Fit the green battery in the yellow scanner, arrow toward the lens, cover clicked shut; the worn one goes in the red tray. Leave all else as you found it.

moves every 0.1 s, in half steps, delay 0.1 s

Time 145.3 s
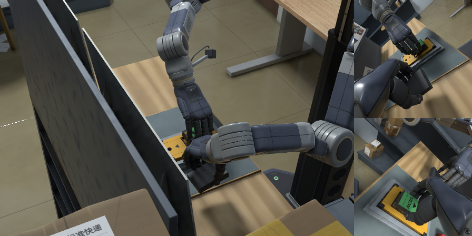C542 R519736503500600499551499414038t515519624i520572625m504572626r487571622l472568609e509692601 L524730461501600501544500410051t516486624i521420626m503420625r488425622l472425609e593710466

R501498502500500500500
R502498501
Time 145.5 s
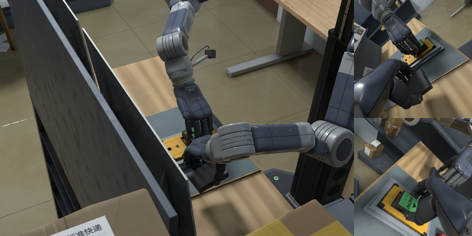C542 R519736503500600499551499414038t515519624i520572625m504572626r487571622l472568609e509692601 L524730461501600501544500410051t516486624i521420625m503420625r488425622l472425609e593710466

hold
R502502501502502493500
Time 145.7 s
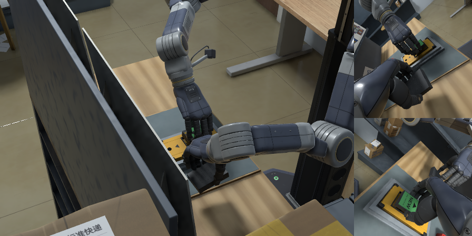C542 R519736503500600499551499414038t515519624i520572625m504572626r487571622l472568609e509692601 L524730461501600501544500410051t516486624i521420626m503420625r488425622l472425609e593710466

R502506499505506488500
R500508500504506491500
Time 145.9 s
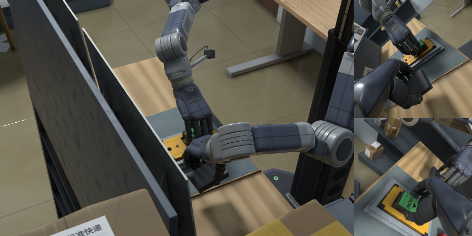C542 R519736503505600501549498413038t515519624i520572625m504572626r487571622l472568609e510692600 L524729461501600501544500410051t516486624i521420626m503420625r488425622l472425609e593710466

R500508500t501521495i500489498r501496499
R500506500
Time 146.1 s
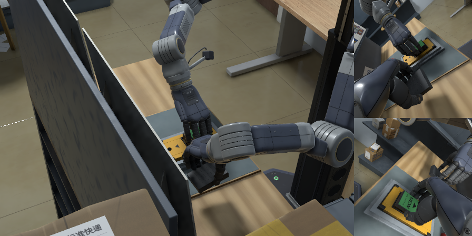C542 R519738502507600502548498412038t515519624i521572625m504572626r487571622l472568609e510693599 L524730461501600501544500410051t516486624i521420626m503420625r488425622l472425609e593710466

R501506502
R503508503496500507500
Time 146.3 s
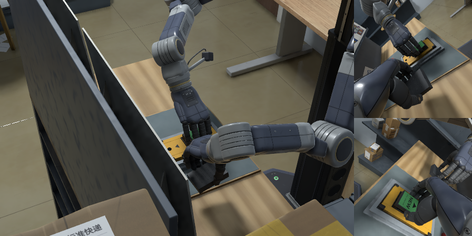C542 R519738502507600502548498413038t515518624i521572626m504572626r488571621l472568609e510693599 L524730461501600501544500410051t516486624i521420626m503420625r488425622l472425609e593710466

R505512503493500514500
hold
